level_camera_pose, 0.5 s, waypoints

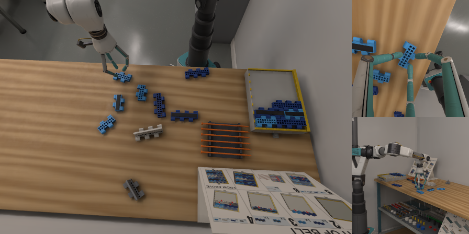R -270 632 464, 0 100 -1, 32 1 95, 33, tips 0 -29 200, 17 10 200, -17 9 200. Base. Camera 682, 0 94 34, 100 0 0
R433658366500600499532501595033t500500500i500500500m500500500 B500500500

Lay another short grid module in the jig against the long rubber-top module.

R432666366500600499533501594033i499499500m501500500
